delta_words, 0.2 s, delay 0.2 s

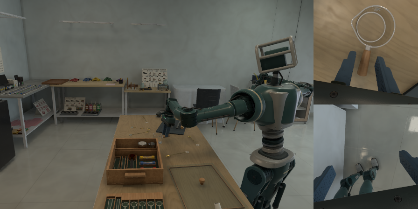R 784 413 1761, -21 97 11, 90 15 40, 110. L 68 554 1364, -17 98 -6, -36 -1 93, 34. Base. Camera 1577, 1 25 97, 100 -2 0

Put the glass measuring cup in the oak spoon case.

R right 0 L down 15 tipaway 0 B500500500
